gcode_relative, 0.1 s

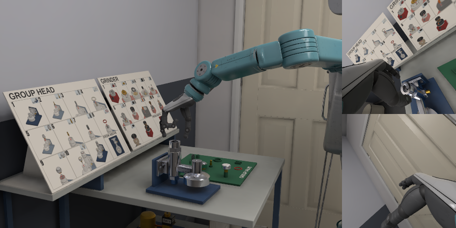R 311 -464 362, 94 33 -1, 32 -89 32, 96, tips 15 -12 123, 21 106 124, 4 106 125. L 453 597 189, 0 0 -100, -87 -50 0, 35, tips 15 -12 124, 15 -81 125, 6 -43 74. Base. Camera -304 1555 485, 62 -76 -19, -78 -63 1

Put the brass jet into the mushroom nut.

T2 G91 G1 X-0.2 Y0.3 Z0.9 A0.0 B0.0 C0.0 S35.0
